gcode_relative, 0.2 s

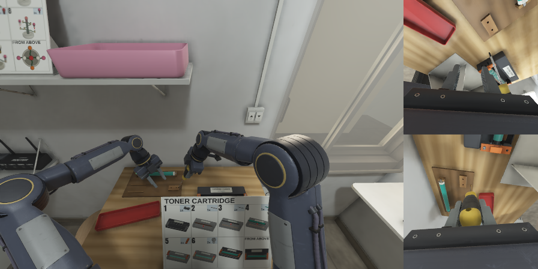R 505 64 224, 9 39 -92, -97 -16 -16, 32. L 487 201 180, -15 -39 -91, 74 -66 16, 42. Base. Camera 61 1 765, 81 0 -59, 0 -100 0

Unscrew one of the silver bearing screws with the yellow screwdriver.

T1 G91 G1 X-6.3 Y-27.3 Z9.8 A-11.2 B4.0 C-14.3 S0.0
T2 G91 G1 X-9.3 Y5.3 Z-19.5 A7.5 B-5.4 C-17.3 S41.6
